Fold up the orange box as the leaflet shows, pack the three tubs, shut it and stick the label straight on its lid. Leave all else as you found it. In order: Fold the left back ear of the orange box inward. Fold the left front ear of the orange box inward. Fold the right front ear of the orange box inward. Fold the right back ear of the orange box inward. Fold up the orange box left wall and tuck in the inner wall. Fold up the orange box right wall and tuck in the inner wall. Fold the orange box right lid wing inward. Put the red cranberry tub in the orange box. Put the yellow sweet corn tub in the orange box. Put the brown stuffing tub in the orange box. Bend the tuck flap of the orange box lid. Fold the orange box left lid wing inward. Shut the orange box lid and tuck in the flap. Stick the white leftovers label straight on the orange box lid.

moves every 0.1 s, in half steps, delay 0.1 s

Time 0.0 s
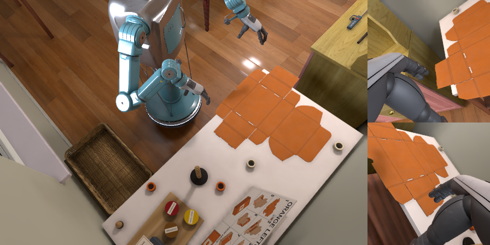C563 R485765412500600500592500462096t515488623i521606624m504606625e405758406 L554748481500600500407500538096t515512623i521394624m504394625e539719561

hold
B503502495
B509506483
B518511467
B527516452
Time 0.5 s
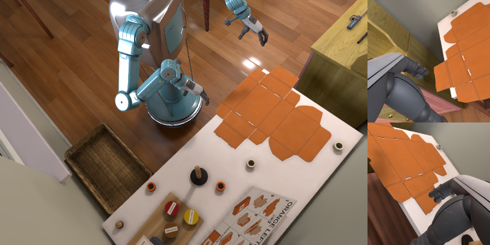C563 R484765410500600500590500457096t515488623i521606624m504606625e403758408 L556748476500600500409500542096t515512623i521394624m504394625e545719556

B534520441
B538521434
B538521433
B536520437
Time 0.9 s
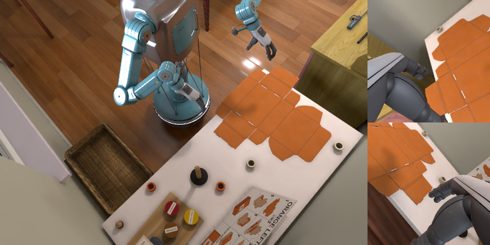C563 R480765402500600500581500441096t515488623i521606624m504606625e400758416 L563748453500600500419500559096t515512623i521394624m504394625e568719534

B531518444
B525515456
B516510471
B507504487
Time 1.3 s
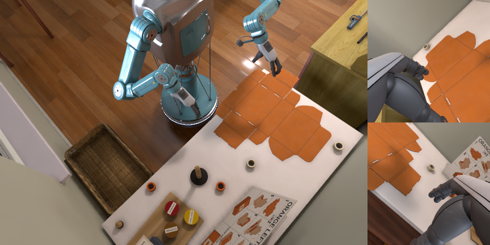C563 R476765397500600500571500430096t515488623i521606624m504606625e399758422 L566748435500600500429500570096t515512623i521394624m504394625e581719516

hold
hold
hold
hold
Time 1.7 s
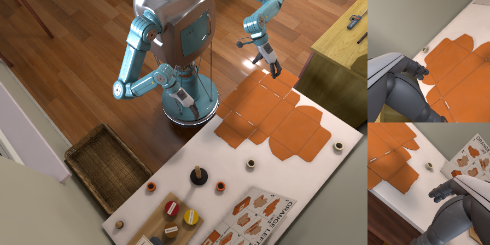C563 R476765397500600500571500430096t515488623i521606624m504606625e398758422 L565748435500600500428500570096t515512623i521394624m504394625e581719515

hold
hold
R535508483502500501500t500505501i500495501m500495500 L527518507502500501500t500496501i500505501m500505500
R571518465t500510501i500490501m500489500 L557536514t500490501i500510501m500511500
R589522457503498502500t500511501i500488501m500488500 L573548516502498504500t500490501i500512501m500512500
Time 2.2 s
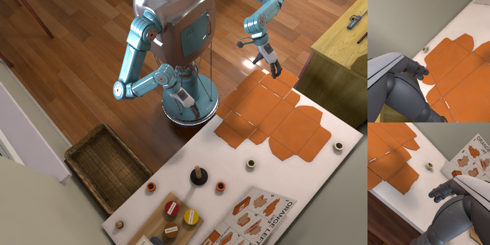C563 R480767395500600501571501430096t515491624i521602625m504603625e405758418 L568750437500600500429500570096t515510624i521398625m504397625e583721519

R588520458503498502500t500513500i500488500m500488500 L570546517502498504500t500488500i500512500m500512500
R585520459503498502500t500512500i500489500m500488500 L567544517503500502500t500488500i500511500m500512500
R588520458t500512500i500489500m500488500 L568544516503500502500t500488500i500511500m500512500
R588520458502500501500t500513500i500489500m500488500 L570546517503498502500t500488500i500511500m500512500
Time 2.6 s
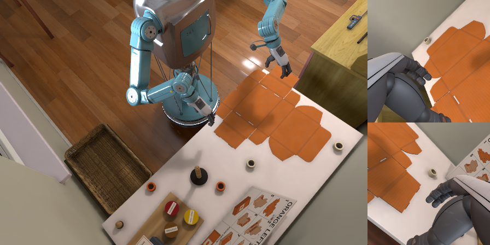C563 R498771387497600503572505431066t515507624i521586626m504587625e423758412 L583760440497600503428496569066t515494624i521414626m504413625e585725527

R588520458500500503500t500506500i500493500 L570544517503498502500t500489500i500511500m500511500
R588522458502498501500t500508499i500495499m500498499 L567544517t500497500i500502500m500501500
R588522458502498501500t500499500i500498500m500498500 L567544517500500503500t501486498i500509499m500505499e505506524
R587522457502500501500t500503500i500497500m500496500 L569544518502500504500t500498500i500502500m500503500e504504518
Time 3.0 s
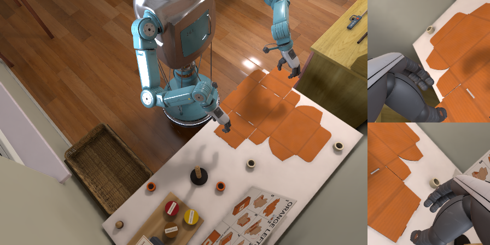C563 R519776377494600505572508431046t515517624i521577625m504579625e441756410 L599770444495600505428493569044t516482624i521424625m504422625e586727532

R587520457502500501500t500507500i500495500m500497500 L570544517503498502500t500498500i500503500m500502500e502506511
R585522459502498501500t501522495i500486497m500493498 L568546516503498502500i500498500m500501500
R581520461502498501500t500501500i500499500m500499500 L564542515i500499500
R552512476i500504501 L539526511
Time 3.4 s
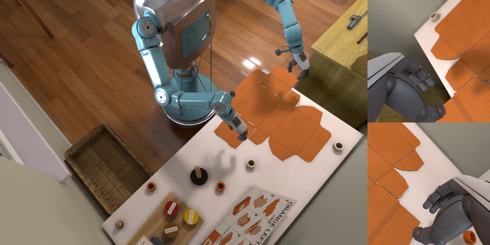C563 R535780369492599507572510432026t516529622i521568624m504573624e459749410 L612779448493599507427490568039t516480624i521426625m504425625e586729534

R520504493 L514508505500500500500
hold
L498498499
R500502500500500500500
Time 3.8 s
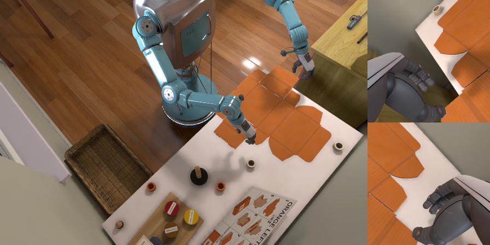C563 R539781368492599507573510432039t515520624i521574626m504574625e461748410 L615781449492599507427490568040t516480624i521426625m504426625e586729534

Le497508498
R500500500 L498500499e489528494
Le482542491
Le477546491
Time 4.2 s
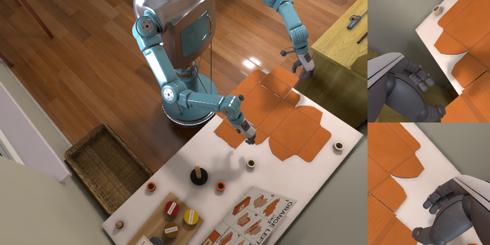C563 R539781368492599507573510432039t515520624i521574626m504574625e461748410 L615781449492599507428490568040t516480624i521426625m504426625e584734533

Le475546487
Le472546484
Le471542481
Le468538479
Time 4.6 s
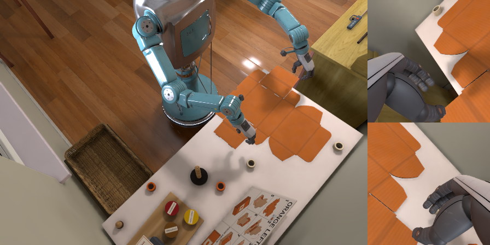C563 R539781368492599507573510432040t515520624i521574626m504574625e461748410 L615781449492599507427490568040t516480624i521426625m504426625e579743530

Le466538475
Le463536473
Le463532470
Le469522475
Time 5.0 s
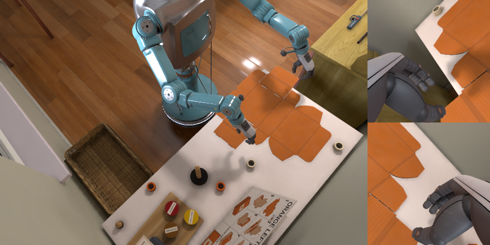C563 R539781368492599507573510432040t515520624i521574626m504574625e461748410 L615781449492599507427490568040t516480624i521426625m504426625e571751525

hold
hold
hold
hold
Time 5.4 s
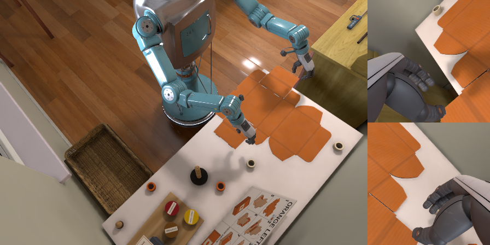C563 R539781368492599507573510432040t515520624i521574626m504574625e461748410 L615781449492599507427490568040t516480624i521426625m504426625e569752523

R497538500 L494536501503500502500t499504500i500496500m500496500
R494572501 L489570502504500505500t499508500i500492500m500492500
R494582501 L486578502504500505500
R497564500 L490562503503500502500t500505500
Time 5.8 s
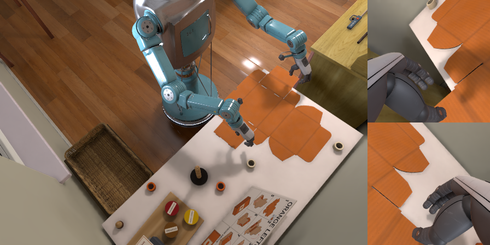C563 R538794368492599507573511432040t515520624i521574626m504574625e460751413 L613793449490599510428486568054t515487624i521419625m504419625e567755524

R496546502500502500500 L495546504
R496532502 L497532500
R499526502 L497526500
R499522502 L499522502
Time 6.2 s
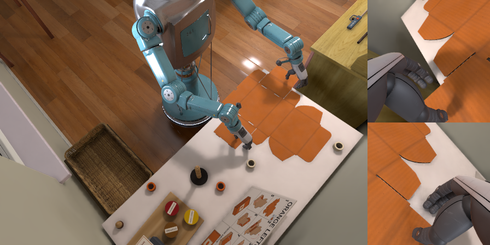C563 R538800368492599507572510431039t515520624i521573625m504574625e460754414 L612800449489599510428485568055t515488624i521418625m504418625e565757524

R499518502 L499514502
hold
L501502498
Ri501504500 L501502498
Ri501504501
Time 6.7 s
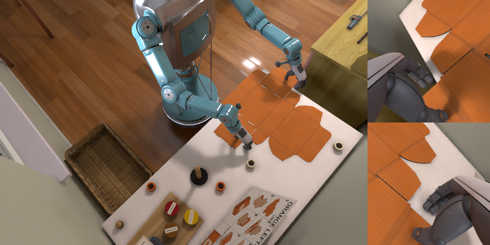C563 R538800367494600506572509431038t515520624i521572625m504574625e460754414 L612801450490599510428485568056t515489624i521418625m504418625e565758524

Ri501505501m500501501
R495516506 L500502500
R489514512i501506501 L494500505
R481514519 L487500510
R476514522 L484500515
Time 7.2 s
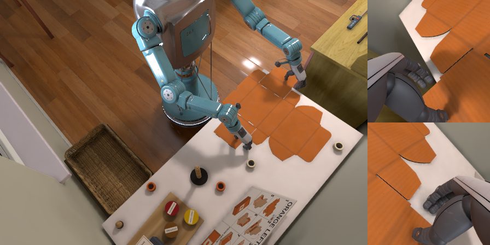C563 R537800369494600506572508431042t515520624i521578625m504575626e457755415 L611801451489599510428485568056t515488624i521418625m504418625e564759526

R478514523 L485500517500502500500
R478514523i500495500 L485500517
R476514522i500493500 L484498515
R473512523i500491500 L484498515
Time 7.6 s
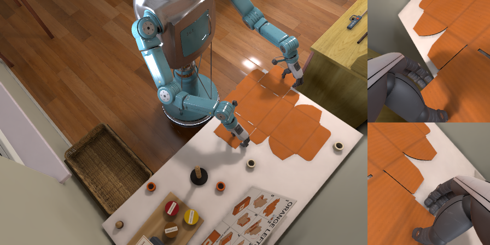C563 R534800372495600506572508431044t515520624i522582626m504575626e452759416 L608801454490599510428486568056t515488624i521418625m504418625e563762530

R473512523504502505500i500490500m500499499 L484498515
R476510522i499491500 L484500515
R477510521i499493499 L484500515
R477508521i499494499 L484500515
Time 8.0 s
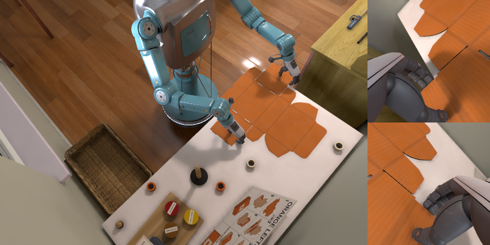C563 R530800376494600506571509431040t515520624i521575626m504574625e448761417 L604801457490599510428486568056t515488624i521418625m504418625e561764534

R476508522 L484498515500502500500
R477506521i500497500 L483498517
R477504521 L483498517
R479504519i500499500 L484500515
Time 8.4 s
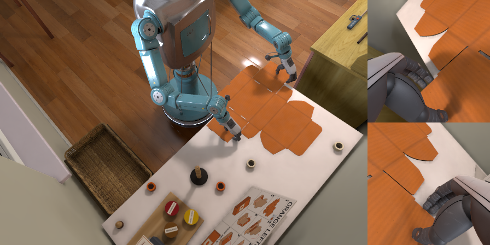C563 R525800380493600507571509431038t515520624i521571625m504574625e443763418 L600800461490599510429486569056t515488624i521418625m504418625e560767538

R479504519i500500501 L484500515
R479502519502502501500i500501500 L484500515
R477502521 L484498515
R479502519 L484498515
